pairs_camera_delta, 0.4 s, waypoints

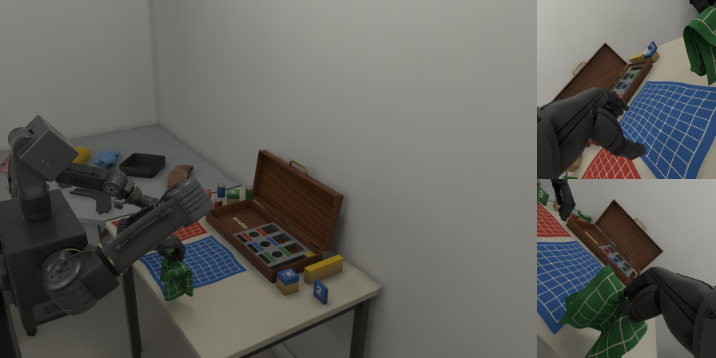R -290 240 1546, 17 81 56, 73 -48 48, 2, tips 12 35 102, 17 49 105, 4 50 105, -11 46 102, -24 47 92. L -384 155 1757, 16 88 44, -98 20 -6, 60, tips 13 -3 104, 18 -76 105, 3 -76 105, -11 -76 102, -23 -77 91. Base. Camera 1048, 2 -91 -42

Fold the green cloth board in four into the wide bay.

R: position x=+1 y=-1 z=+4 rotation rx=-0.2 ry=+0.0 rz=+0.0 grip=-2 thumb thumb_x=+3 thumb_y=+10 thumb_z=-5 index index_x=-1 index_y=-8 index_z=-3 middle middle_x=+0 middle_y=-3 middle_z=-1 ring ring_x=+0 ring_y=+0 ring_z=-1 little little_x=+0 little_y=+1 little_z=+0 | L: position x=+1 y=+1 z=+4 rotation rx=-0.2 ry=+0.0 rz=-0.1 grip=-1 thumb thumb_x=+0 thumb_y=+0 thumb_z=+0 index index_x=+0 index_y=+0 index_z=+0 middle middle_x=+0 middle_y=+0 middle_z=+0 ring ring_x=+0 ring_y=-1 ring_z=+0 little little_x=+0 little_y=-1 little_z=+0 | base forward=+42 left=+54 turn_left=-0.1
